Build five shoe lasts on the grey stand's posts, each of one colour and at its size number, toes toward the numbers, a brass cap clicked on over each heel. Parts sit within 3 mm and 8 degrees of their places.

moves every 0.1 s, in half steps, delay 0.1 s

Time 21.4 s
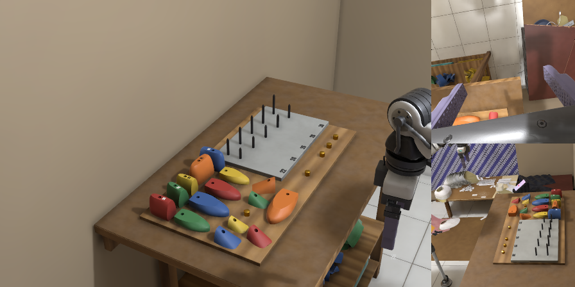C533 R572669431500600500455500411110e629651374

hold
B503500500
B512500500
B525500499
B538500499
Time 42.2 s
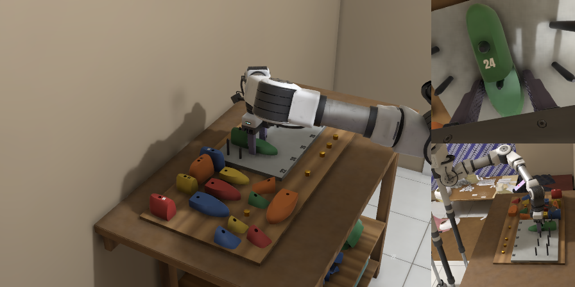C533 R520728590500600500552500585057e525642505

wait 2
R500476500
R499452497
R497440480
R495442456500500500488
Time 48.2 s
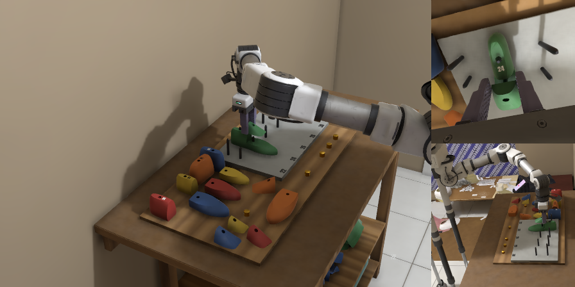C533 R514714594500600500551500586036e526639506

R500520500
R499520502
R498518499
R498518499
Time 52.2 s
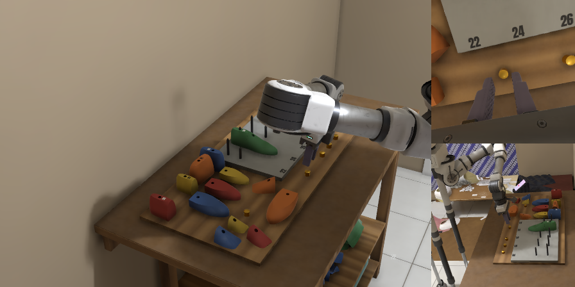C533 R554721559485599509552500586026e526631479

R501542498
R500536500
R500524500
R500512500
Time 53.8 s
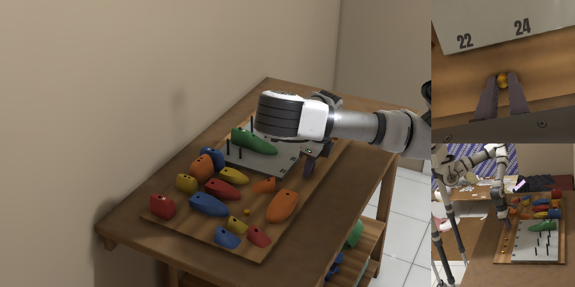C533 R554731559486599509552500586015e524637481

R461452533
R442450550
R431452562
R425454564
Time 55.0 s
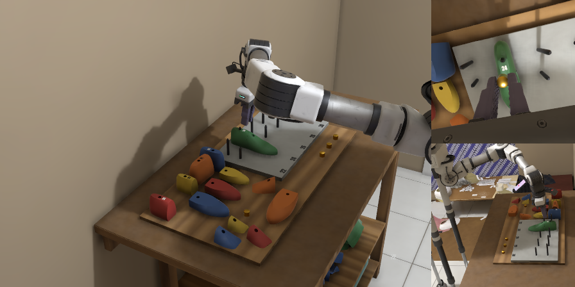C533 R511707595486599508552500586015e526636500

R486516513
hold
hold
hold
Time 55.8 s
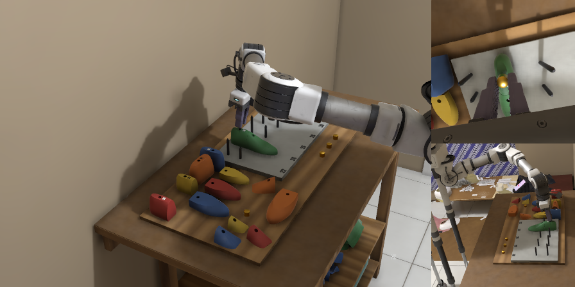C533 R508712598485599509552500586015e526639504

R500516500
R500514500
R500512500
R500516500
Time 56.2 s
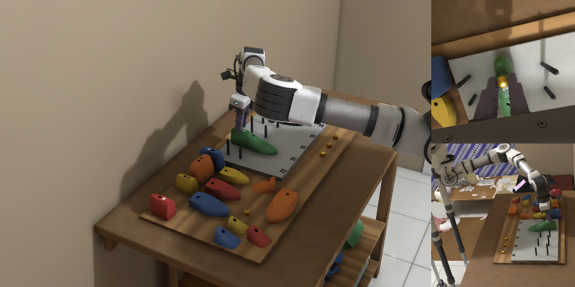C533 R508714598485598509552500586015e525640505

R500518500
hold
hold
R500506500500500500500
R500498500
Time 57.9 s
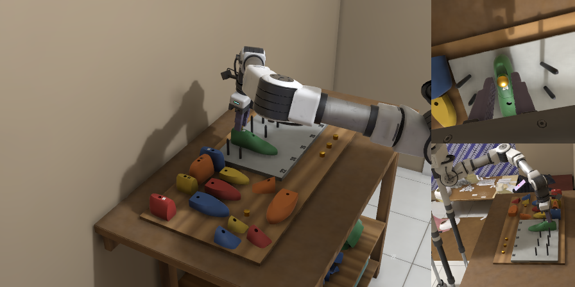C533 R508714598485598509552500586024e525640504

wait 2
R498484499
R495466493500500500523
R478468469502500501500
R460480445503500504500
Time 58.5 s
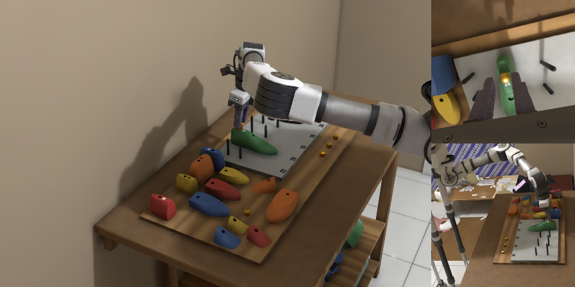C533 R507709596485598509552500586024e526638503

R444492428
R438498417501500503500
R436500414503500504500
R438502415503500504500
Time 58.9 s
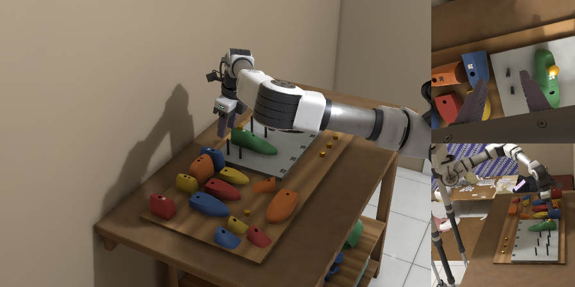C533 R495708580482598511552500586047e524636489

R438504415503500504500
R438506415503500504500
R438508415503500504500
R436508414503498504500
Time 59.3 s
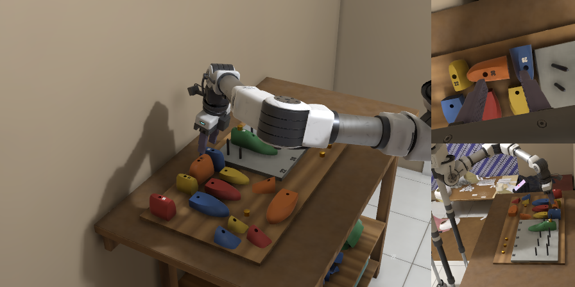C533 R481709561479597513552500586047e525637473

R436508414503498504500
R438508415503500504500
R438510415503500504500
R438512415501500503500
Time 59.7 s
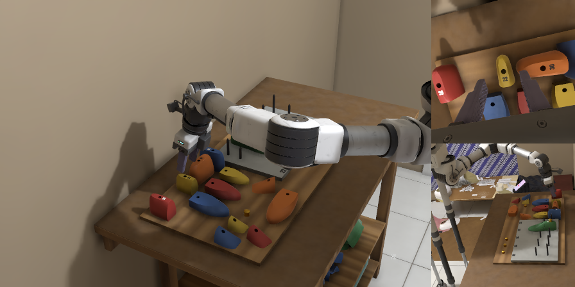C533 R468710542477596515551499586047e528639459

R439514416500500504500
R443514422502500505500
R455516438
R471514458
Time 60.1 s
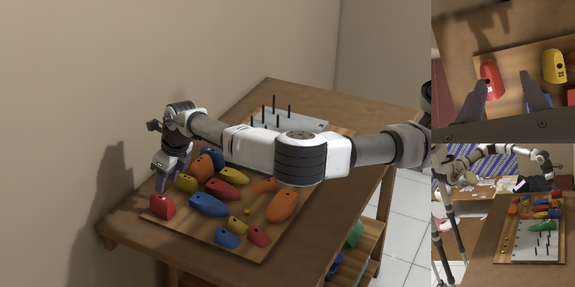C533 R455713524474595516551500586047e530643450

R486508481
hold
R500500500502500501500
hold
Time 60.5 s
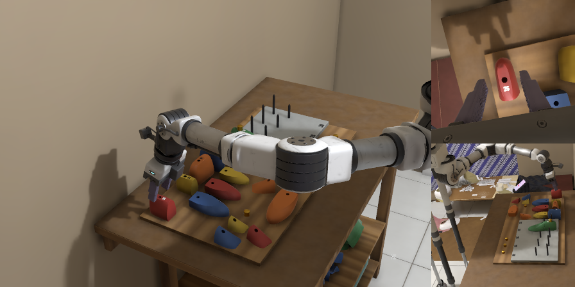C533 R453715520474595516551500586047e531645448

hold
hold
hold
R499518502
R499536502
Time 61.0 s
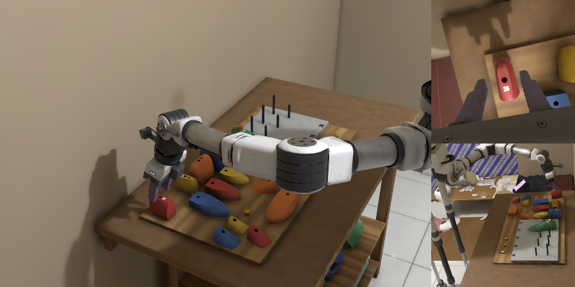C533 R453715520473595517551499586047e531645448

R499554502
R499560502
R500554500
R500538500
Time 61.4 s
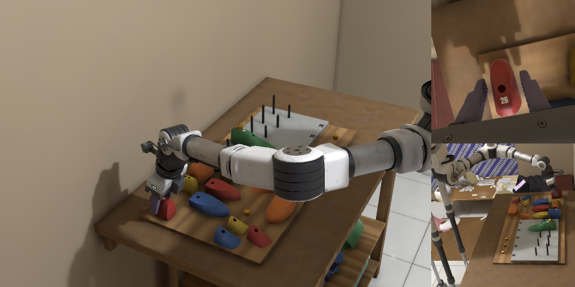C533 R452727521474595516552499586047e530651449

R500520500
hold
hold
R500500500500500500477
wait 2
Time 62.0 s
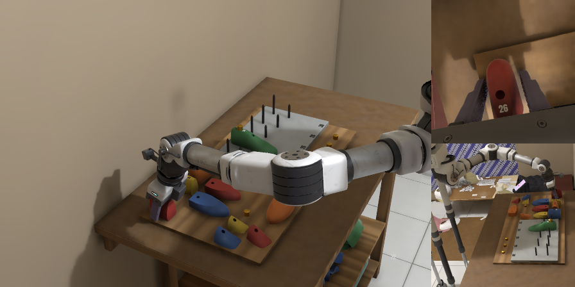C533 R452731521474595517551499586047e529653449

hold
hold
hold
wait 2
R504478505
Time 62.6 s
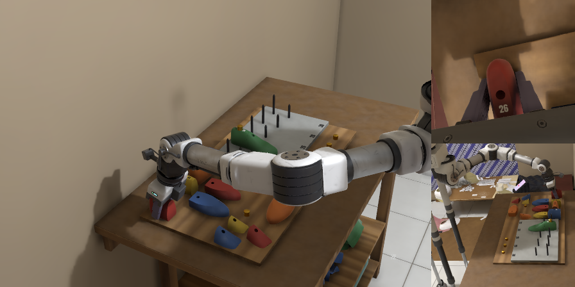C533 R452731521474595516551499586035e529653449

R509454512
R526438535
R544438561
R556446580
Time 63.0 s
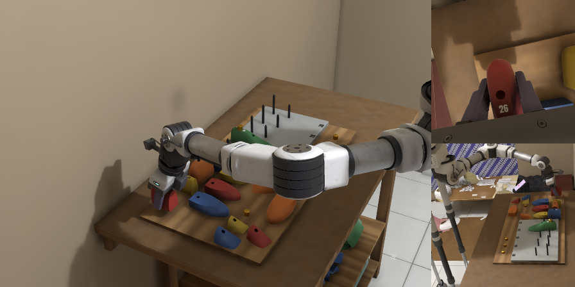C533 R455723524473595517551499586035e530648450

R560456586
R563464588
R565470589
R565474589
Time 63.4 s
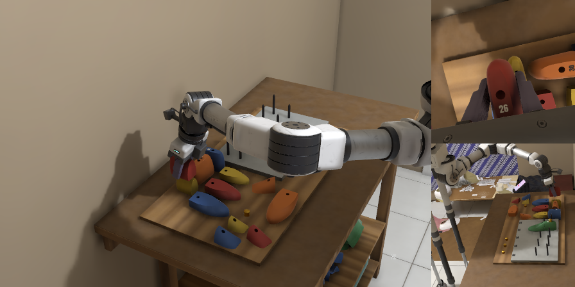C533 R468712543473595516551500586035e528641457

R564476591
R564478591
R566482592
R566486592
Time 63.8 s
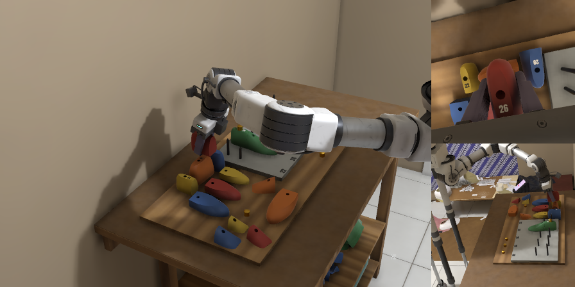C533 R482707563474595516551499586035e526636469

R566488592
R564490591
R566492592
R566496592
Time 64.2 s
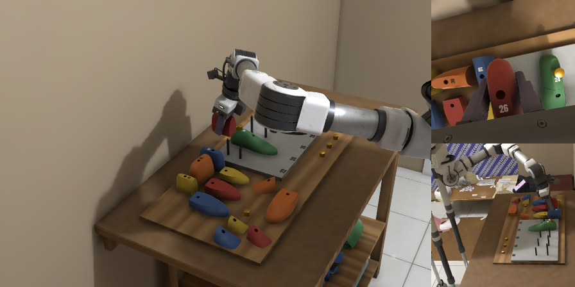C533 R496705583474595516551499586035e525634486

R566500592
R567508590
R562514585
R546520565
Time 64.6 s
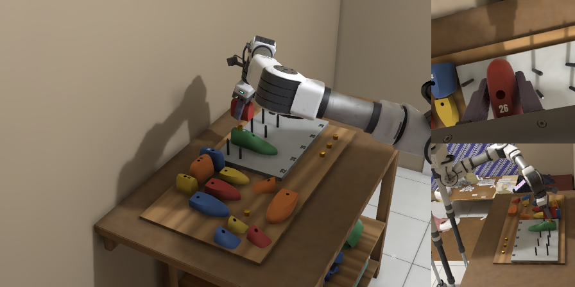C533 R510705603474595516551499586035e527635505

R529524539
R512516516
R503506504
R500500500
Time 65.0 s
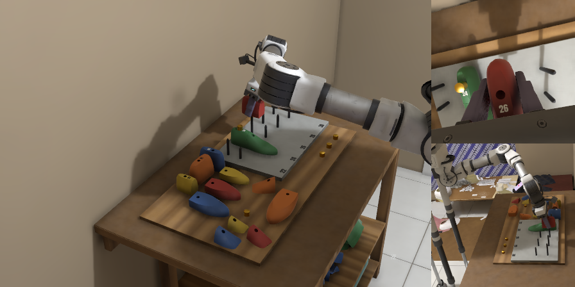C533 R517709613474595516551499586035e529638515

hold
hold
R500504500
R500510500
R500514500
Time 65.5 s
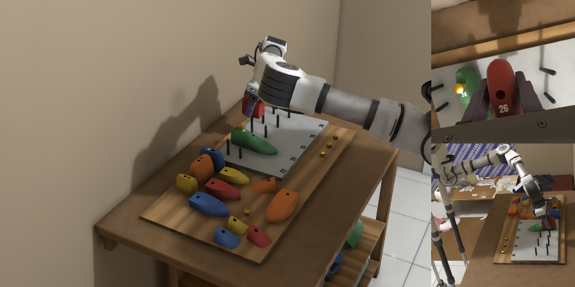C533 R517710613474595517551499586035e529638515

R498518499
R500526500
R499536502
R499544502
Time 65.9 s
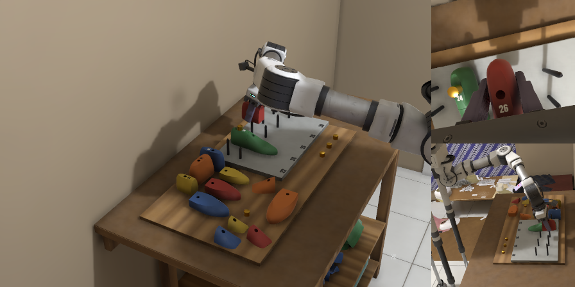C533 R517715613474595516551499586035e529640515

R500548500
R500544500
R500536500
R500524500
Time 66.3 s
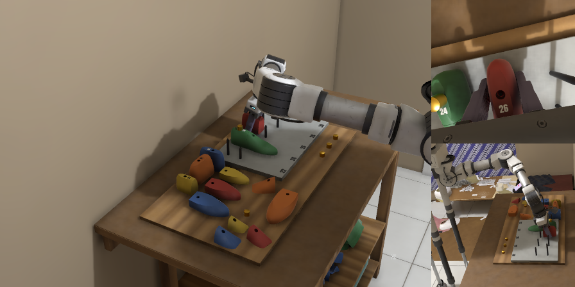C533 R517725613474595516551499586035e528645517

R500512500
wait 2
R500502500500500500514
R500502500500500500510
hold
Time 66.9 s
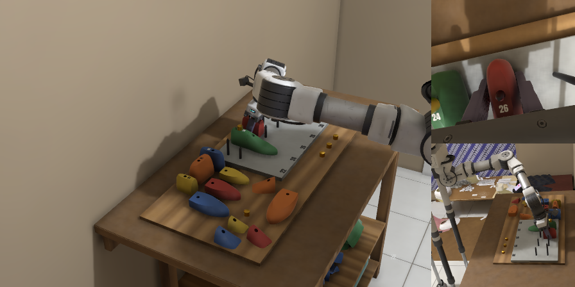C533 R516727613474595517551499586035e528647517

hold
hold
hold
hold
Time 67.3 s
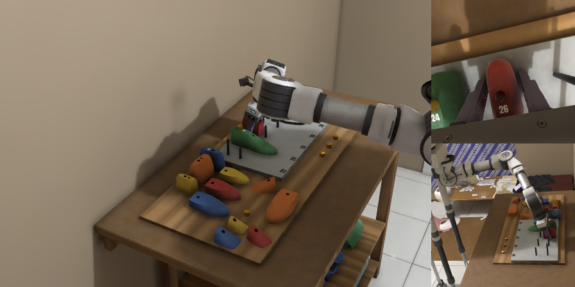C533 R517727613474595516551499586045e528647517

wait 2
R500480500
R500456500
R500436500
R499428497500500500517
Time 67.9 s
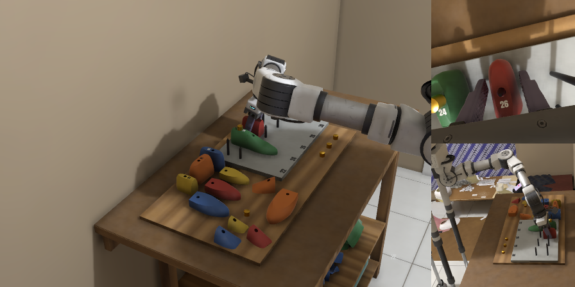C533 R516723613474595517551499586045e528645517

R494438485498500499500
R486456464496500495500
R473476437495500493500
R465490414494500490500
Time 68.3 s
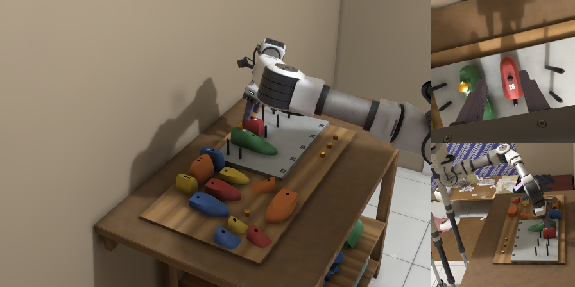C533 R515710609475596515551500586045e528638512

R462500403492500489500
R461504402492500489500
R462508403492500489500
R462512403492500489500
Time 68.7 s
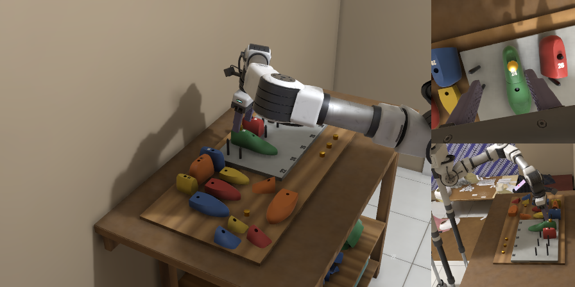C533 R507709589482598511552500586062e525636495

R462514403492500489500
R462516403492500489500
R462520403492500489500
R461522405494500490500
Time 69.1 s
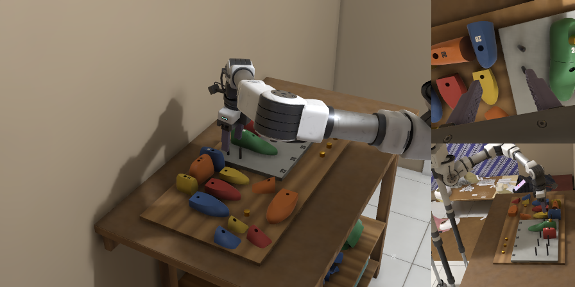C533 R500712568490599506552500586062e524638478

R462526408494500490500
R465528414494500490500
R474530435495500493500
R484526459496500495500
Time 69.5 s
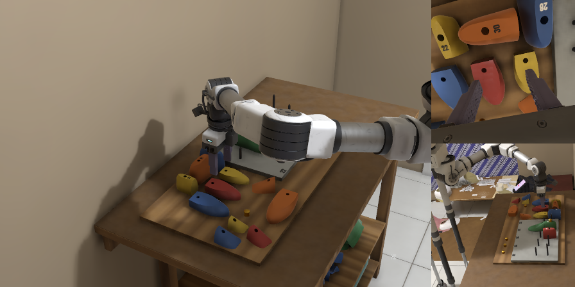C533 R492717548498600502552499586062e526641465

R492516482
hold
hold
hold
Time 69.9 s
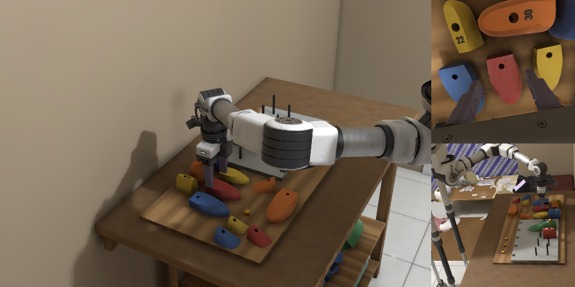C533 R490721543500600500552499586062e526643463

R502512501
R502524501
R500538500
R499542502
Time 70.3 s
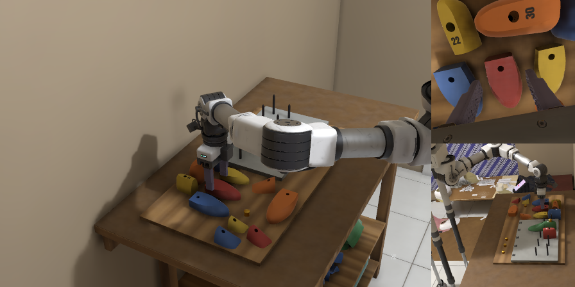C533 R490725543500600500552500586062e526644463

R500536500
R500526500
R500512500
hold
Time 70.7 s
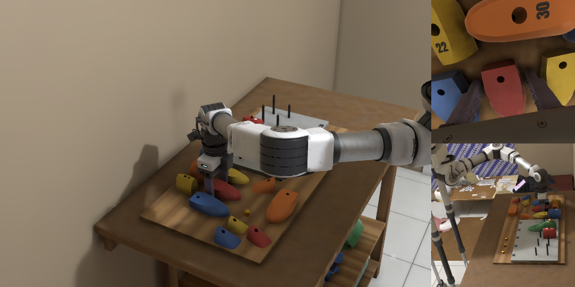C533 R490732543500600500552500586062e525648464

R500500500
R500500500500500500477
hold
hold
hold
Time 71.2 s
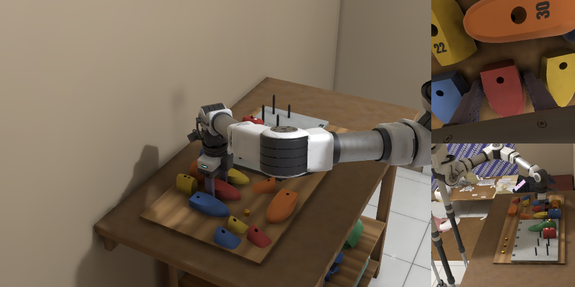C533 R490732543500600500552500586051e525648464

hold
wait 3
R500480500
R503458504
R513436518
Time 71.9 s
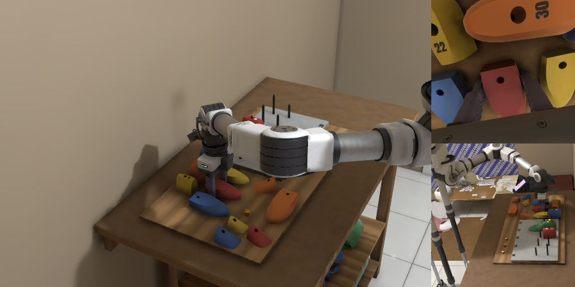C533 R490730543500600500552500586050e525647464

R525424537
R536430554
R547446568
R554460576
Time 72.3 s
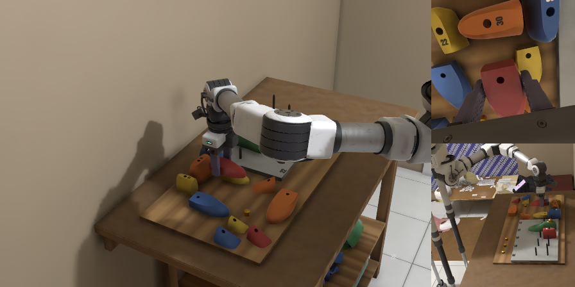C533 R495716550500600500552500586050e525640467

R555470581
R557480582
R557488582
R556494584
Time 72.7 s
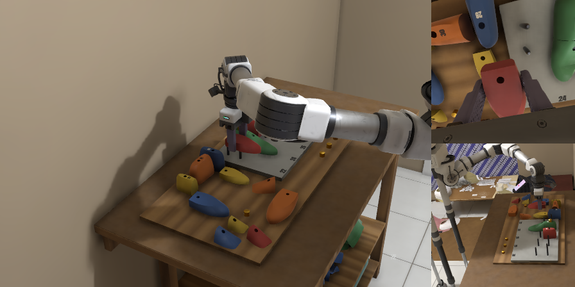C533 R506709568500600500552500586050e524636481

R556498584
R556504584
R556506584
R557510582
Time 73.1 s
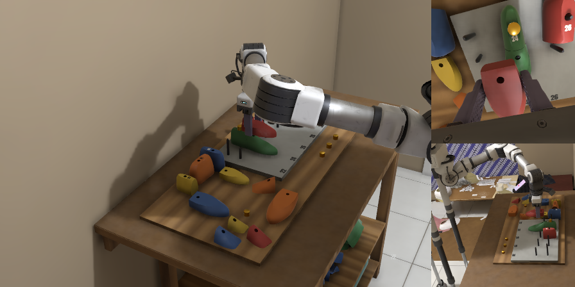C533 R518708586500600500552500586050e525636498

R554514576
R540516559
R524514539
R513508518
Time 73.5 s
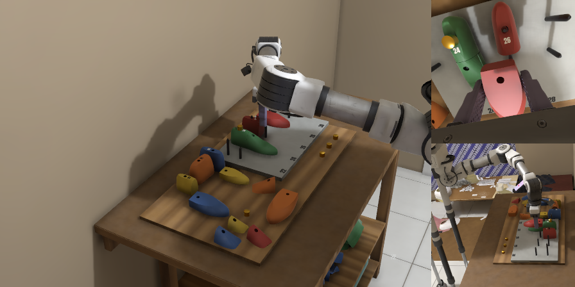C533 R529711602500600500552500586050e528639513

hold
hold
hold
R501508498
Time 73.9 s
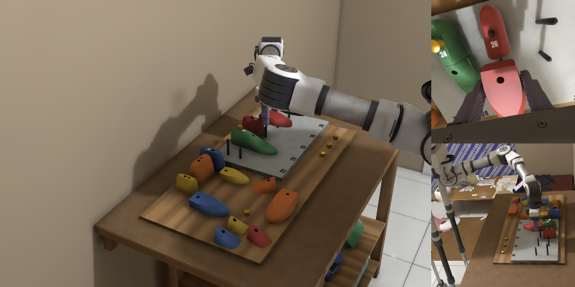C533 R531712604500600500552500586050e529640516

R501516498
R500520500
R500520500
R498520499
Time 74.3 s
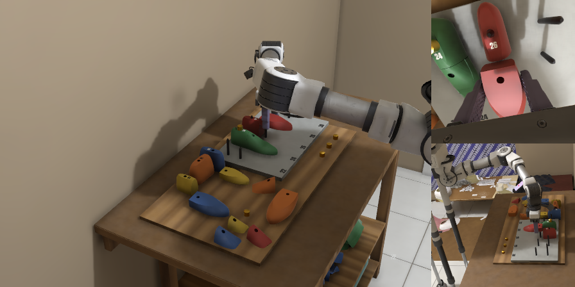C533 R531716604500600500552499586050e529641516

R498520499
R500528500
R502536501
R500538500
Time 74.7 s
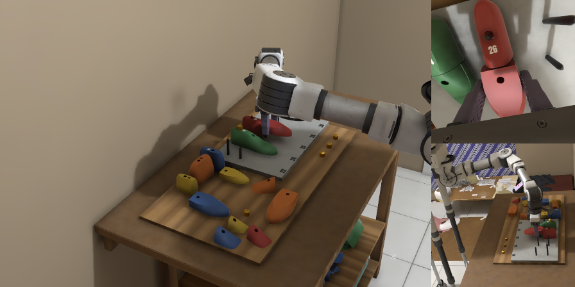C533 R531722604500600500552500586050e528644516

R499534502
R500524500
R500512500
hold
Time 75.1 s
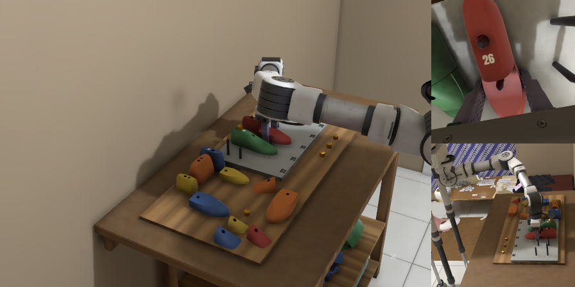C533 R531728604500600500552500586050e528647517

hold
R500502500500500500514
R500502500500500500511
hold
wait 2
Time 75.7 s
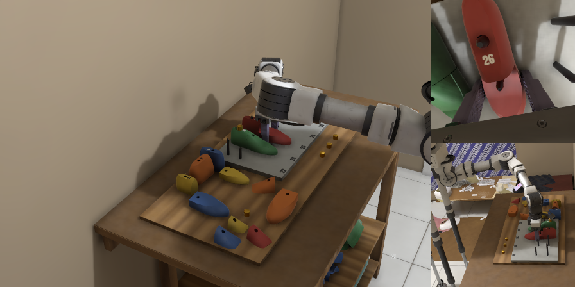C533 R531728604500600500552500586059e528648517

hold
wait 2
R500478500e498498495
R500454500e499484493
R498434495
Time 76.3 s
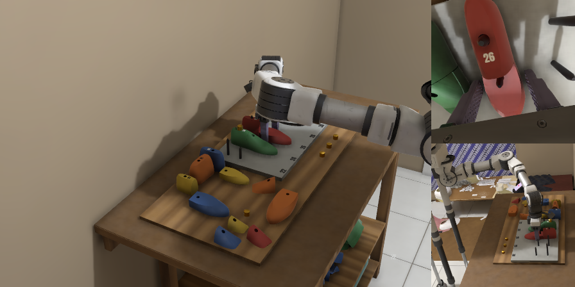C533 R531725605500600500552499586061e528648517

R499426486500502500488
R492436457500504500500
R486452426500506500500
R482470405500506500500
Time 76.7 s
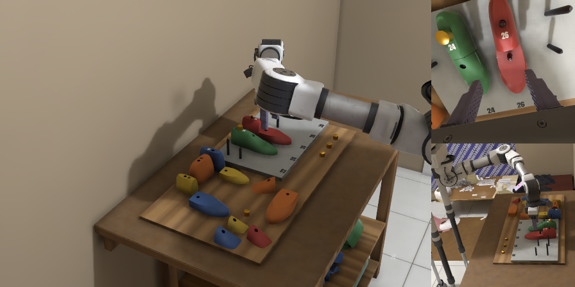C533 R530711598500600501553500585061e527640511

R480484397498506499500
R479496394498508499500
R480500393498508499500
R480504393498508499500
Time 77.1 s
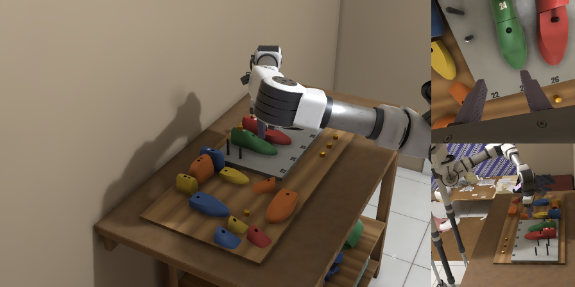C533 R526708576500600501558500581049e525635489

R482508393498508499500
R481510395498508499500
R479512394500508500500
R479514394500508500500
